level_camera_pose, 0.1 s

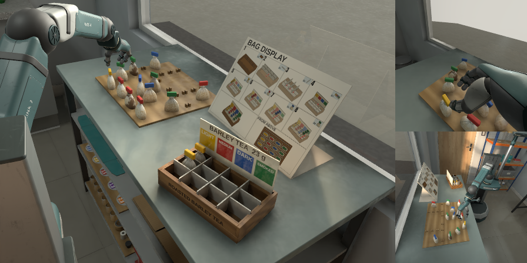R -290 512 1178, -37 87 32, 67 1 74, 39, tips 15 20 124, 21 74 125, 4 74 125. Base. Camera 642, 3 57 82, 100 -5 0
R427628545463587532567501574039t500500500i500500500m500500500 B500500500

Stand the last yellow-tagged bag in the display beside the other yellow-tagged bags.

R426628545462587533567501574039
